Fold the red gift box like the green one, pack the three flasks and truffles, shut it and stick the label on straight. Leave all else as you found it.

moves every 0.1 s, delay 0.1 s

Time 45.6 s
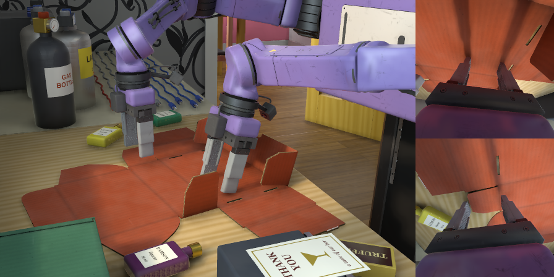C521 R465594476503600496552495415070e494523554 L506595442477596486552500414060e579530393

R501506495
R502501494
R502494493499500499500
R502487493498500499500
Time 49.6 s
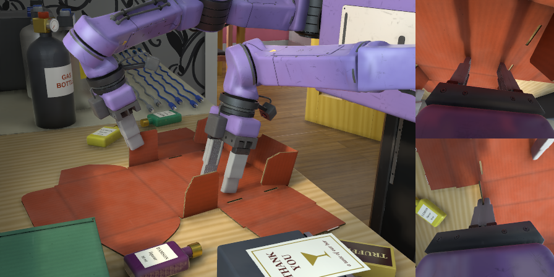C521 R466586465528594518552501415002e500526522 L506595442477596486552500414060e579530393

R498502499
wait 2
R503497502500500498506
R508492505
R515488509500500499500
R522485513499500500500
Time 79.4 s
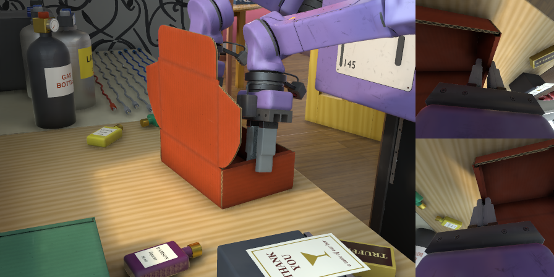C521 R494579480484598490551500414005e502504566 L523584432493595470551478417015e585510393

L498502497499500499494
L498501496502501501494
L498501496507501503494
L498501496510500506500e520513480
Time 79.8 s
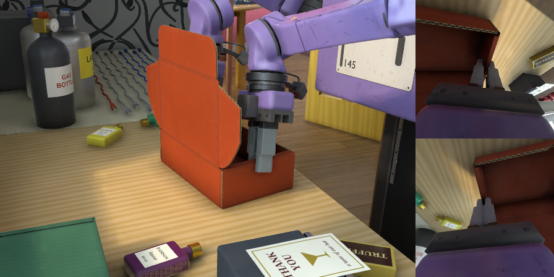C521 R494579480484598490551500414005e502504566 L523583431492596472551480417012e587510391

L498500496513500507500
L498500496514500507500
L498500496513500507500
L498500496509500505500
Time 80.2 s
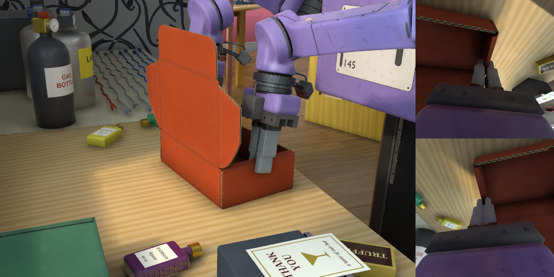C521 R494579480484598490551500414005e502504566 L523583432484598486552496414009e594515384

hold
hold
hold
hold
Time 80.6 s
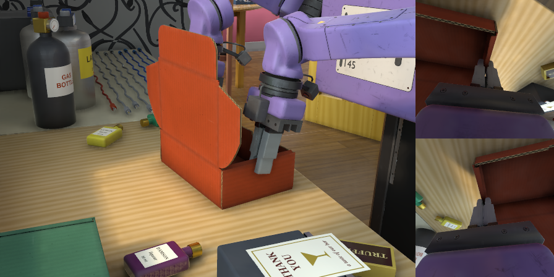C521 R494579480484598490551500414005e502504566 L523584432481598491552503414009e596516383

L499501495494499496500
L500502494488499492500
L500503494482499489500e471483524
L500505494479500487500e467481530
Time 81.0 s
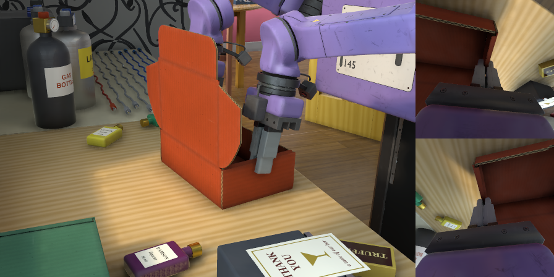C521 R494579480484598490552500414005e502504566 L523584431486598483552493415009e592513386

L500507493477500486495e464485534
L500507493478500487495
L499507494483500490494
L499506494489500493493
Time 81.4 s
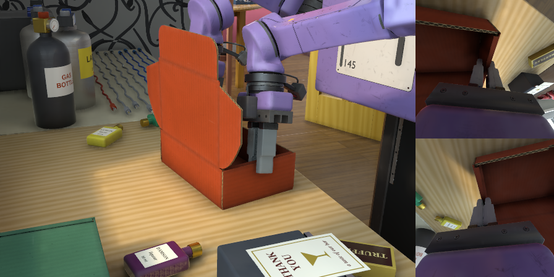C521 R494579480484598490552500414005e501504566 L524584431497594465550471419014e583509395

L499506494493501496493
L499506494495501497493
L499506494495501497493
hold
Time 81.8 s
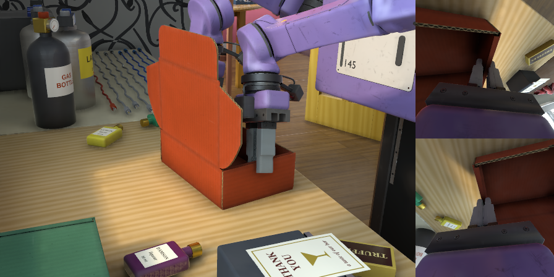C521 R494579480484598490552500414005e502504566 L524584431499593463550468419015e582509396

hold
L499506494496500498500
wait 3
L499504495
L498502495496500498510
L498501495496500498507
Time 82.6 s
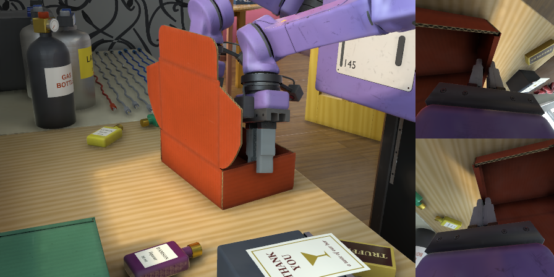C521 R494579480484598490552500414005e502504566 L524584431499593462550468419015e582508397

L498501496
hold
L497499498500500499500
L497489500505500502500
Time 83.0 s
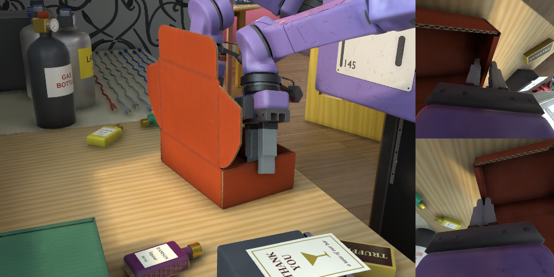C521 R494579480484598490552500414005e502504566 L524584430500591460549465420023e581508398

L495480502511500506500
L491478508517500508500e522502479
L489485513521500508500e519511478
L489497513522500508500e519520476
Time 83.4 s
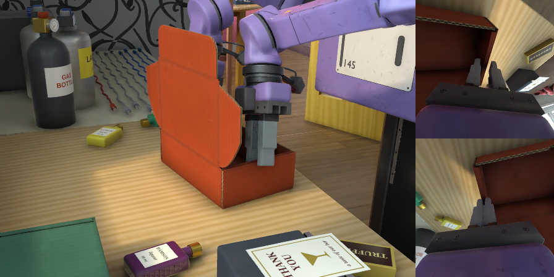C521 R494579479484598490552500414005e502504566 L523579432494595470551477417022e586508393

R498521501 L491507509520500509500e520526475
L494513503515500507500
L497515500
L497516499
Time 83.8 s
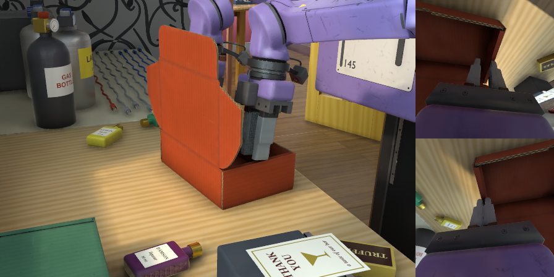C521 R494579479484598490552500414005e501504566 L521578435485598489552498415022e592514387

hold
hold
hold
hold
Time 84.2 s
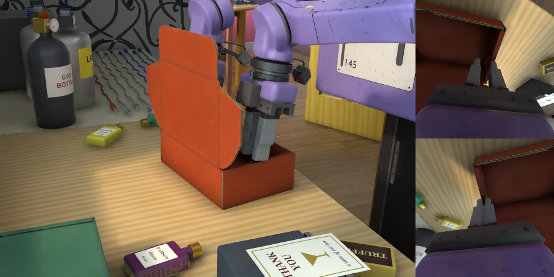C521 R494579479484598490552500414005e501504566 L521578435485598490552500415022e592514386

R498521501501500499521
hold
hold
hold
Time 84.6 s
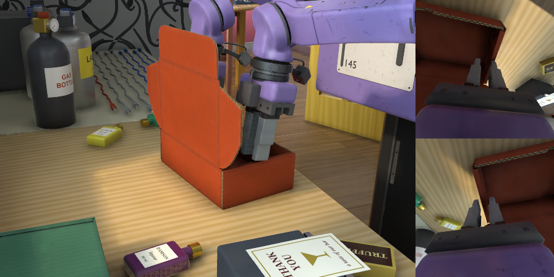C521 R494583480485598491552500414026e501506565 L521578435485598490552499415023e592514386

R499496498499500500500 L498512498
R502479498498500498500 L500497498
R502463501495500496510 L504484493
R496455512493499492500e511499535 L512477475500500502500e528494486
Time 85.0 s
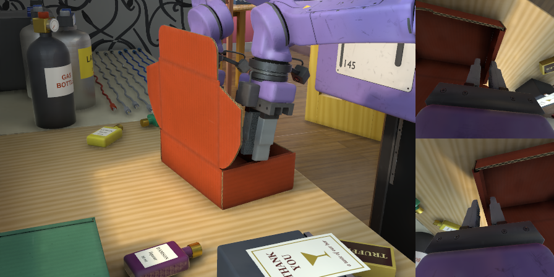C521 R494581480486598490551499414026e502504567 L521578435486599491552499415022e593513386

R491455526492499490500e512509548 L522475457e545499477
R484460538492499487500e514519554 L530479442499501502500e556506472
R478464542492499486500 L528485435499501502538e560509474
R473465541493498486500 L518490431e551512480
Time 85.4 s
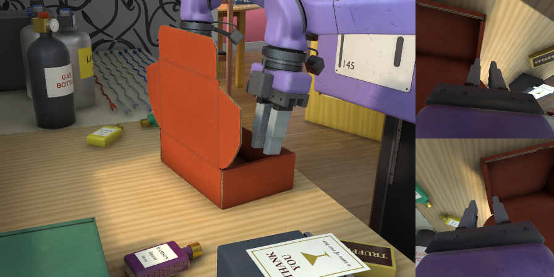C521 R491567487496598482551486415036e506508582 L527571422484598491552500414022e607513379

R469463539494498486500 L505494431499501501500e536512487
R467461536495498487500 L486497434498501501500e515512493
R467463533496498488500 L469501439e494510499
R476474523 L453503447498500502500e476508504
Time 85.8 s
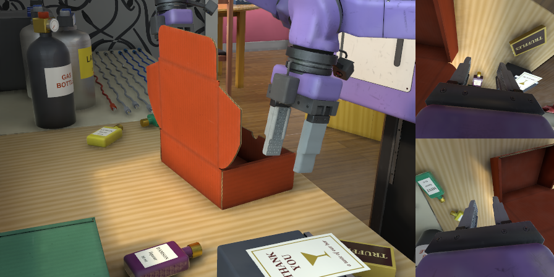C521 R482556499510596475550473418036e509511590 L528569402482598490551501414060e615517376

R486486514 L442506455e463509509
L436508462498501503500
R498499502 L432512468
L430515472498501503500
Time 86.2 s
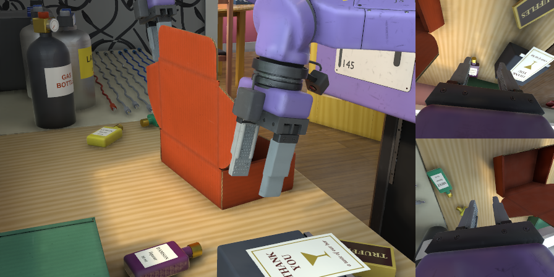C521 R477550504516595473549469419036e510511591 L512570388481598489550500414060e603519379

L430520478e440517531
L435530488498500503500e441522534
L444538498e448526535
L462533503
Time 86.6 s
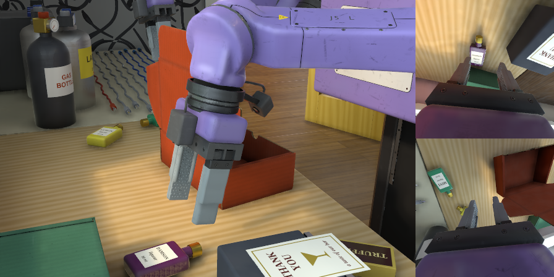C521 R477550504516595474549469419036e509511590 L491577381479597488550500413060e585525389

hold
L491508503
hold
hold
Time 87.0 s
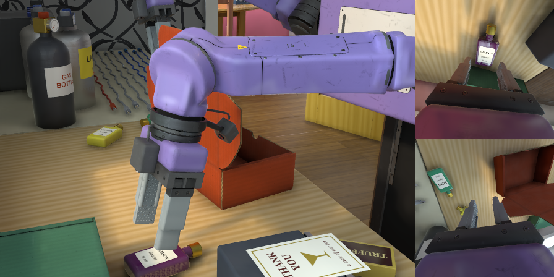C521 R477550504516595474549469419036e509511590 L484583382478597487550500413060e580528393

hold
hold
hold
R501500500 L501499500
L502498501
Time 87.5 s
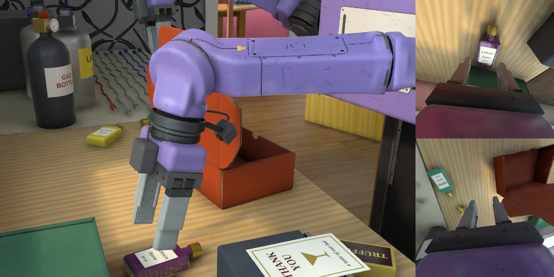C521 R477550504516595474549469419036e509511590 L484583382478597487550500413060e580528393

R501500501 L503498501
hold
hold
hold
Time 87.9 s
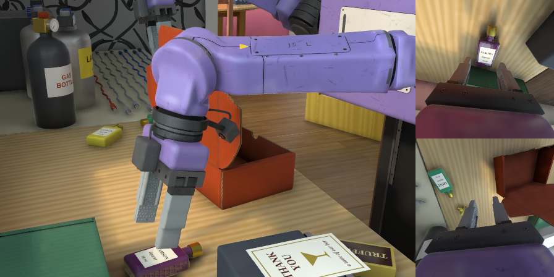C521 R477550504516595474549469419036e510511591 L485583382478597487550500413060e581527392

hold
L501514497500499500500
L501527495500498500500
L502535494
L501532497
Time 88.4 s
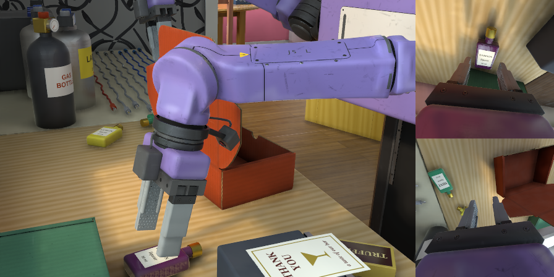C521 R477550504516595474549469419036e510511591 L485589381478597487551500414060e580529392

L500523499
L500514500
hold
hold
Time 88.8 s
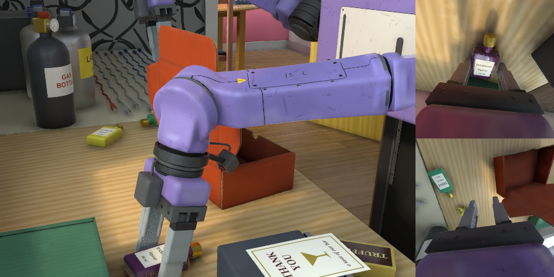C521 R477550504516595474549469419036e510511591 L485595381478597487551500414060e580532392

hold
L500500500500500500489
hold
hold
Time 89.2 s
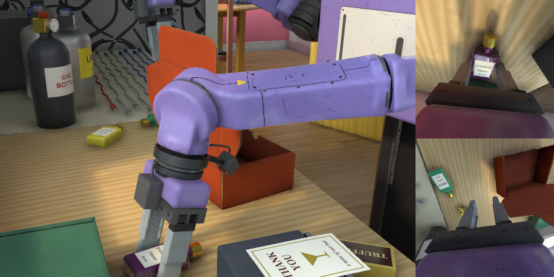C521 R477550504516595474549469419036e510511591 L485595381478597487551500414049e580532392

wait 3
L501500500500500500497
hold
hold
L500500500
L500497500500500500497
L500492500e501500499
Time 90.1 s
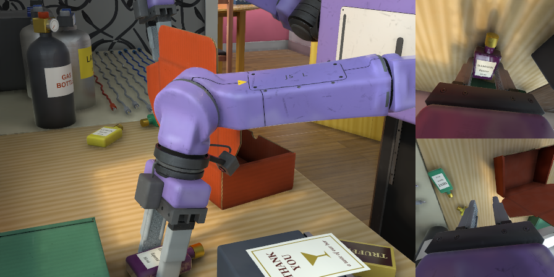C521 R477550504516595474549469419036e510511591 L485595381478597487551500414049e580532392

L500479500e501494499
L500461500e502487499
R501500500 L500456500
L500465500
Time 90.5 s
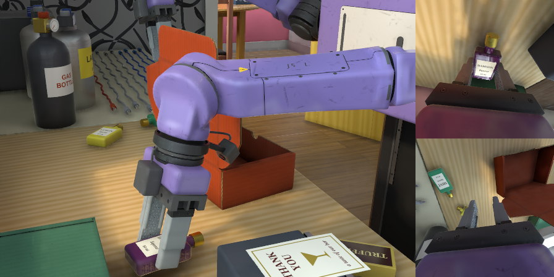C521 R477550504516595474549469419036e510511591 L485584381478597487551500414049e581529392

hold
hold
L500499500
hold
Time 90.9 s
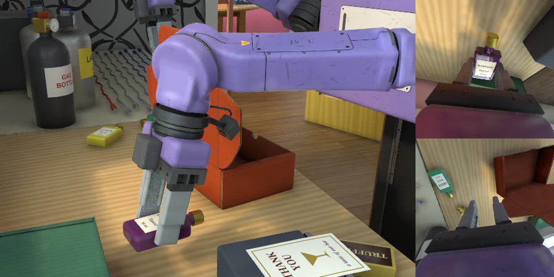C521 R478550504516595474549469419036e510511591 L485582381478597487551500414049e581527392

hold
L514483501499507501500
L528468502498515501500
L545463506497522501500e551484465
L556470512497525501500e559489464
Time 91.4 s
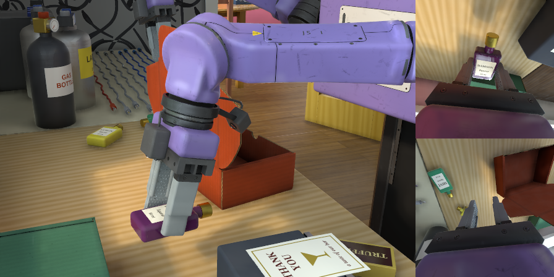C521 R477551504516595474549469419036e510511591 L491575381476596488542499409049e588523387

L563480518497526500500e562495467
L565486523498527500500e565500471
L566490529498527500500
L566494534498527500500
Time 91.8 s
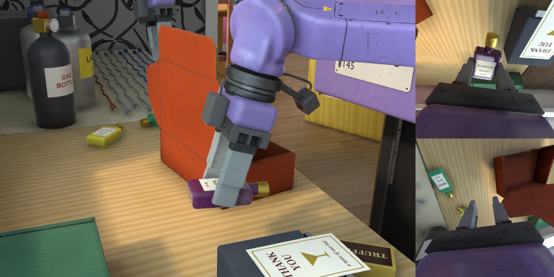C521 R477550504516595474549469419036e510511591 L509570387472596492515496401049e607522377

L563497540497527500500
L558498545497527500500e545504492
L547499552497527499500e531505495
L534500557497527499500
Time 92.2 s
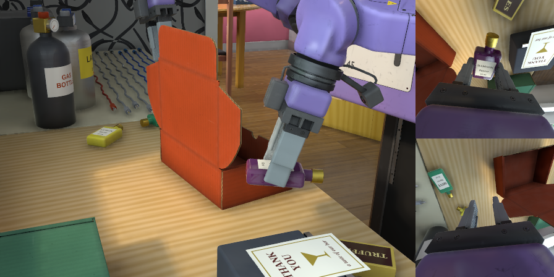C521 R478550504516595474549469419036e510511591 L527569400469595497488492401049e623523374

L513500561497527500500
L492501563497527500500
L475500564498527500500e452495509
L465500563498527500500e442496514
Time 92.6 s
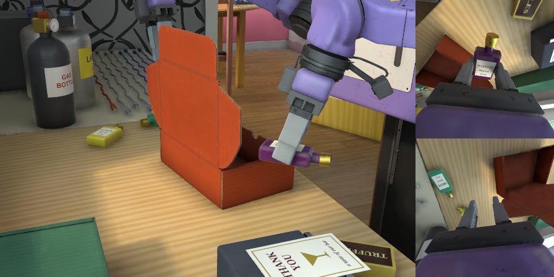C521 R478550504516595474549469419036e510511591 L528569418469595502460489409049e617522375

L461500563498527500500e438499519
L460500562497527501500e436500525
L459500563497526501500e438501529
L458500563497526501500e440503533
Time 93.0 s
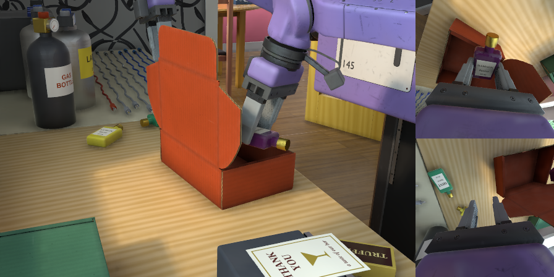C521 R478550504516595474549470419036e510511591 L515569440471595508434486426049e598522381

L458500563497526501500e442504538
L459502560498526502500e447506540
L463517550498520502500e456514536
L469535536499513501500e467522529
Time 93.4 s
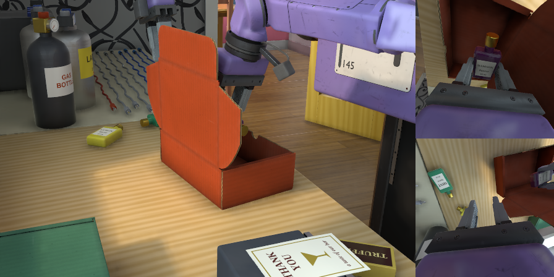C521 R477551504516595474549469419036e510511591 L503570455473595513419484444049e581523393

L476554519e478531519
Re500499500 L482563506500503501500e488536511
L488556499e494531505
L493543497e497525503
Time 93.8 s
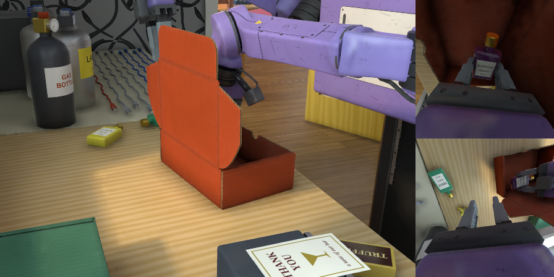C521 R477550504516595474549469419036e510511591 L497586460474595514416484449049e575532398

L496526497
L498515498
hold
hold
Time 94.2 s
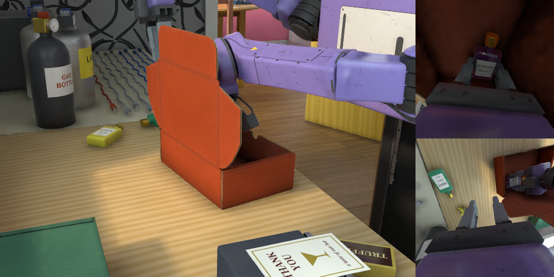C521 R478550504516595474549469419036e510511591 L496593460473595514416483449049e575536398

hold
L500501499500500500506
hold
hold
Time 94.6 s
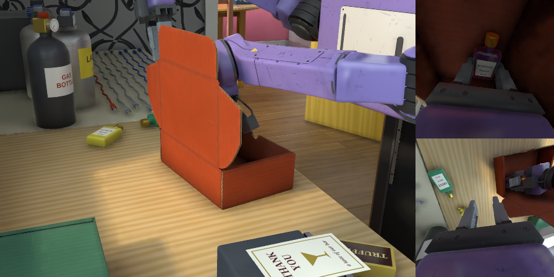C521 R478550504516595474549469419036e510511591 L496593459473595514416483449055e575537398

L500500500
L501497501
L502487501
L504473502
L507454504e502475498
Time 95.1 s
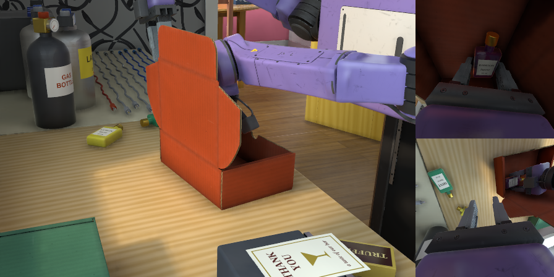C521 R477550504516595474549469419036e510511591 L496592460473595514416483449055e575535398

L512441503500500500512e505468496
L522441491e516471485
L533451473500498499500e529474474
L540468454500495497500e542483464
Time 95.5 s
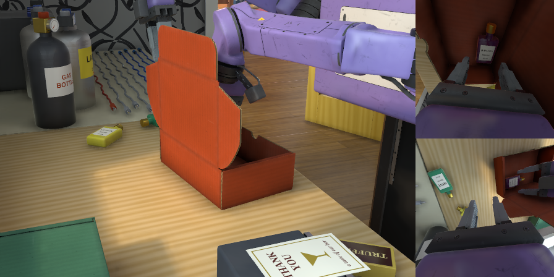C521 R477550504516595474549469419036e510511591 L500575459472595514416483449067e579526394

L543482441500491496500e549489462
L543491435500488494500e552494464
L542495432499487494500e555495467
L542497431499486493500e556497471
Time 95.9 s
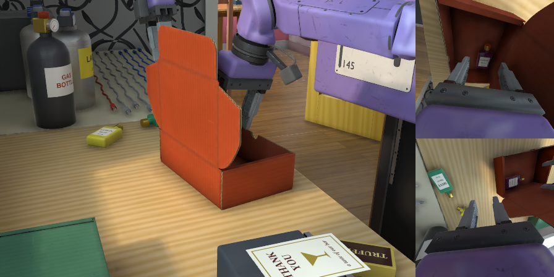C521 R478550504516595474549469419036e510511591 L513569442474596511420486441067e594523383

L542497430499486493500e556500475
L543498430500486493500
L543498431500486493500
L543500434499484493500
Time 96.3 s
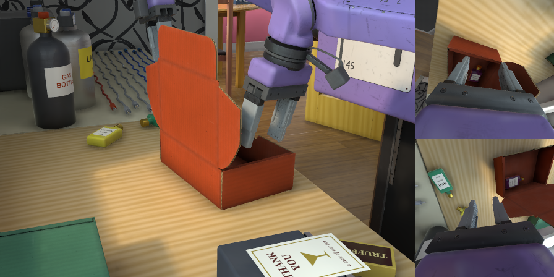C521 R478550504516595474549469419036e510511591 L525568422479598508429490431067e612523376

L542502437499482492500e549502491
L542506441499479490500e543504494
L542508444499477489500
L542510446499475489500
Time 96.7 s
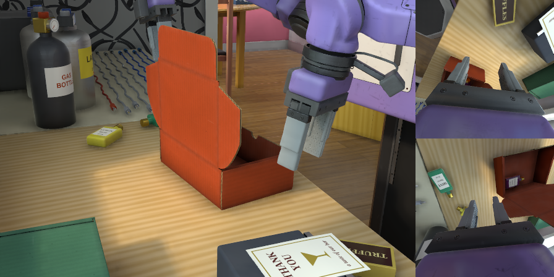C521 R478550504516595474549469419036e510511591 L538568403486599504442495418067e626524373

L540514448499475489500
L533531458499477490500
L524547469499481491500
L514544483
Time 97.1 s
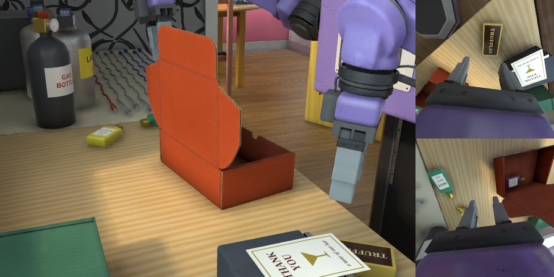C521 R478550504516595474549469419036e510511591 L550574388496600501464499407067e635525373

hold
L503511497
hold
L501501500
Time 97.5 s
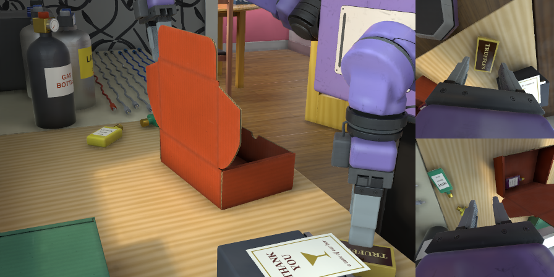C521 R478550504516595474549469419036e510511591 L552583385500600500472500404067e635527373

hold
L500503500
L501514499500499500500e499507500
L501527498e502511499
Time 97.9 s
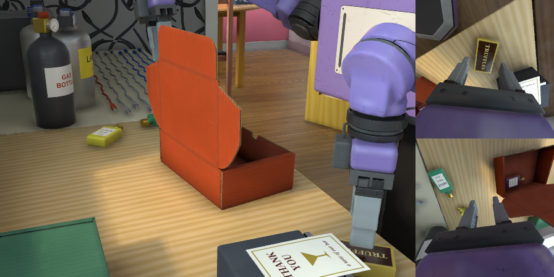C521 R478550504516595474549469419036e510511591 L552583385500600500472500404067e635527373

L501533498e501514499
L500531499e501511499
L501523500
L500514500
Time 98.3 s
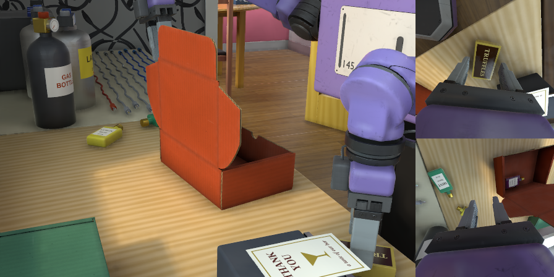C521 R478550504516595474549469419036e510511591 L553593384500600500473500404067e635531373

hold
hold
hold
L500500500500500500489
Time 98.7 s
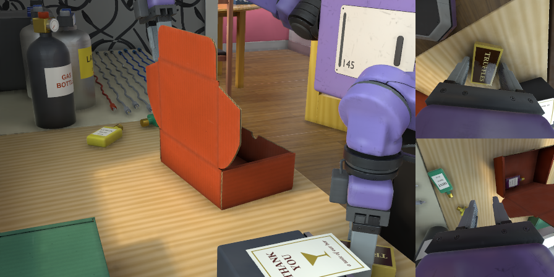C521 R478550504516595474549469419036e510511591 L552595384500600500472500404067e635531373

hold
hold
hold
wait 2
L500500500500500500497
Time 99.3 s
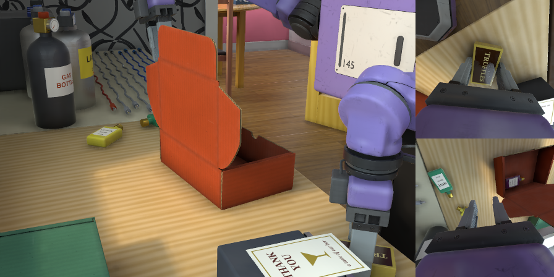C521 R478550504516595474549469419036e510511591 L552595384500600500472500404056e635531373

hold
L500500500500500500497
hold
L501500500500500500497
